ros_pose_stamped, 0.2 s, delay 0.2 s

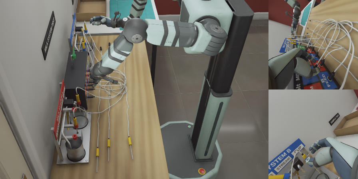R 579 -437 168, 89 46 -2, 46 -89 -1, 21, tips 13 22 104, 20 56 105, 6 56 105, -8 34 55. L 558 50 96, 33 -1 -94, 0 100 -1, 9, tips 10 -25 103, 13 -55 104, 6 -36 62, -8 -34 56. Base. Camera 437 1113 1039, -6 -73 -68, -100 7 1
right_pose: {position: {x: 0.5788, y: -0.4372, z: 0.1678}, orientation: {x: -0.696, y: -0.164, z: -0.678, w: 0.170}}
right_gripper: {position: 0.0213}
right_thumb: {thumb_x: 0.0131, thumb_y: 0.0219, thumb_z: 0.1045}
right_index: {index_x: 0.0198, index_y: 0.0559, index_z: 0.1053}
right_middle: {middle_x: 0.0057, middle_y: 0.0558, middle_z: 0.1055}
right_ring: {ring_x: -0.0085, ring_y: 0.0341, ring_z: 0.0552}
left_pose: {position: {x: 0.5577, y: 0.0505, z: 0.0963}, orientation: {x: 0.001, y: 0.986, z: -0.004, w: 0.169}}
left_gripper: {position: 0.0087}
left_thumb: {thumb_x: 0.0102, thumb_y: -0.0246, thumb_z: 0.1033}
left_index: {index_x: 0.0126, index_y: -0.0554, index_z: 0.1044}
left_middle: {middle_x: 0.0057, middle_y: -0.0363, middle_z: 0.0619}
left_ring: {ring_x: -0.0081, ring_y: -0.0336, ring_z: 0.0556}
base: {forward: 0.0000, left: 0.0000, turn_left: 0.000}

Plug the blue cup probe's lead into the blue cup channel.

right_pose: {position: {x: 0.5796, y: -0.4370, z: 0.1674}, orientation: {x: -0.696, y: -0.164, z: -0.678, w: 0.170}}
right_gripper: {position: 0.0217}
right_thumb: {thumb_x: 0.0132, thumb_y: 0.0217, thumb_z: 0.1042}
right_index: {index_x: 0.0197, index_y: 0.0563, index_z: 0.1053}
right_middle: {middle_x: 0.0057, middle_y: 0.0565, middle_z: 0.1056}
right_ring: {ring_x: -0.0085, ring_y: 0.0340, ring_z: 0.0547}
left_pose: {position: {x: 0.5578, y: 0.0496, z: 0.0947}, orientation: {x: 0.001, y: 0.986, z: -0.004, w: 0.167}}
left_gripper: {position: 0.0055}
left_thumb: {thumb_x: 0.0125, thumb_y: -0.0262, thumb_z: 0.1044}
left_index: {index_x: 0.0125, index_y: -0.0529, index_z: 0.1047}
left_middle: {middle_x: 0.0057, middle_y: -0.0364, middle_z: 0.0620}
left_ring: {ring_x: -0.0080, ring_y: -0.0337, ring_z: 0.0558}
base: {forward: -0.0003, left: 0.0000, turn_left: 0.000}
